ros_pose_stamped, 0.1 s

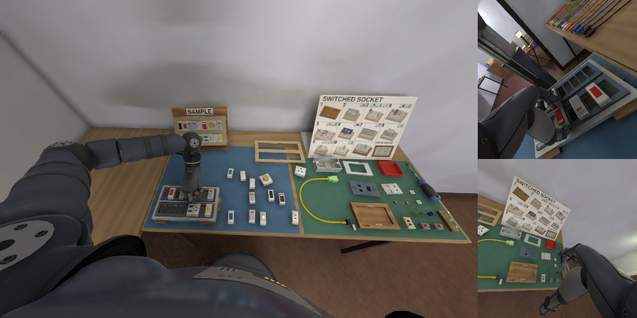R 360 -470 351, 0 0 -100, 97 -25 0, 96, tips 15 -12 123, 21 106 124, 4 106 125, -13 107 122, -28 104 102. L 357 264 44, -2 -2 -100, 98 17 -2, 42, tips 15 -18 124, 24 -75 125, 6 -74 125, -10 -41 58, -22 -41 52. Base. Camera 122 17 656, 59 14 -80, 23 -97 0
right_pose: {position: {x: 0.3597, y: -0.4700, z: 0.3511}, orientation: {x: 0.789, y: 0.614, z: 0.000, w: 0.001}}
right_gripper: {position: 0.0960}
right_thumb: {thumb_x: 0.0150, thumb_y: -0.0120, thumb_z: 0.1231}
right_index: {index_x: 0.0211, index_y: 0.1056, index_z: 0.1242}
right_middle: {middle_x: 0.0040, middle_y: 0.1063, middle_z: 0.1253}
right_ring: {ring_x: -0.0125, ring_y: 0.1067, ring_z: 0.1216}
right_little: {little_x: -0.0281, little_y: 0.1044, little_z: 0.1022}
left_pose: {position: {x: 0.3573, y: 0.2641, z: 0.0444}, orientation: {x: 0.643, y: 0.765, z: -0.015, w: 0.000}}
left_gripper: {position: 0.0416}
left_thumb: {thumb_x: 0.0154, thumb_y: -0.0179, thumb_z: 0.1244}
left_index: {index_x: 0.0236, index_y: -0.0746, index_z: 0.1253}
left_middle: {middle_x: 0.0065, middle_y: -0.0743, middle_z: 0.1252}
left_ring: {ring_x: -0.0104, ring_y: -0.0415, ring_z: 0.0577}
left_little: {little_x: -0.0217, little_y: -0.0411, little_z: 0.0523}
base: {forward: 0.0000, left: 0.0000, turn_left: 0.000}

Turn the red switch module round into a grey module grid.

right_pose: {position: {x: 0.3599, y: -0.4702, z: 0.3510}, orientation: {x: 0.789, y: 0.614, z: 0.000, w: 0.001}}
left_pose: {position: {x: 0.3574, y: 0.2640, z: 0.0453}, orientation: {x: 0.643, y: 0.765, z: -0.015, w: 0.000}}
left_gripper: {position: 0.0466}
left_thumb: {thumb_x: 0.0154, thumb_y: -0.0149, thumb_z: 0.1244}
left_index: {index_x: 0.0236, index_y: -0.0776, index_z: 0.1253}
left_middle: {middle_x: 0.0065, middle_y: -0.0773, middle_z: 0.1252}
left_ring: {ring_x: -0.0106, ring_y: -0.0417, ring_z: 0.0576}
left_little: {little_x: -0.0213, little_y: -0.0411, little_z: 0.0521}
